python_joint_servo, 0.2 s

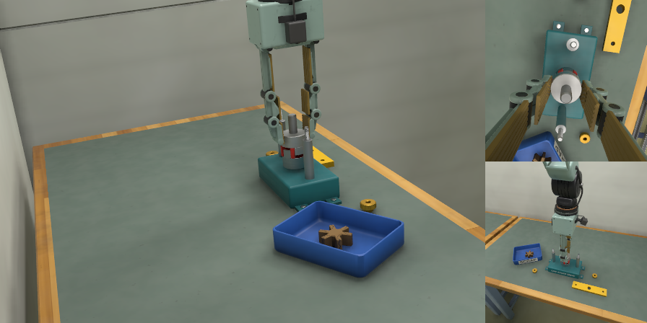R joints 5 38 105 0 37 -95, 780 -68 125, 0 0 -100, -100 1 0, 49. Torso joints 153. Camera 1197 1045 510, -25 -90 -35, -95 30 -10
arm.servo_j([0.092, 0.667, 1.837, 0.002, 0.639, -1.655])
arm.gripper.move(0.049)
torso.move(0.153)

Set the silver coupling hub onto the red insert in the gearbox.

arm.servo_j([0.092, 0.668, 1.838, 0.002, 0.637, -1.655])
arm.gripper.move(0.066)
